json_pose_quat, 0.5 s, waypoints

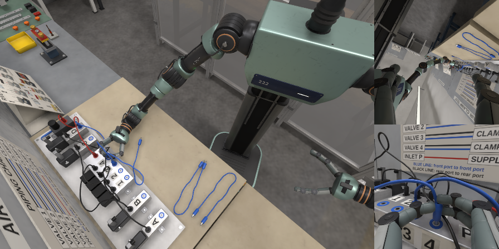R 514 -595 911, 100 1 7, -1 -99 16, 3, tips 0 -10 127, 12 8 131, -12 12 133. L 301 188 1058, -23 -91 -35, 93 -10 -36, 126, tips 0 75 145, 12 -74 147, -12 -74 147. Base. Camera 693 -143 1780, -48 -18 -86, -39 92 2
{"right": {"position": [0.514, -0.595, 0.911], "rotation": [0.056, 0.680, 0.056, 0.729], "gripper": 0.003, "thumb": [0.000, -0.010, 0.127], "index": [0.012, 0.008, 0.131], "middle": [-0.012, 0.012, 0.133]}, "left": {"position": [0.301, 0.188, 1.058], "rotation": [0.255, 0.536, 0.621, -0.512], "gripper": 0.126, "thumb": [0.000, 0.075, 0.145], "index": [0.012, -0.074, 0.147], "middle": [-0.012, -0.074, 0.147]}, "base": [0.000, 0.000, 0.000]}

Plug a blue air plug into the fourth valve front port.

{"right": {"position": [0.514, -0.595, 0.899], "rotation": [0.056, 0.681, 0.056, 0.728], "gripper": 0.000, "thumb": [0.000, 0.006, 0.117], "index": [0.012, -0.007, 0.121], "middle": [-0.012, -0.008, 0.120]}}
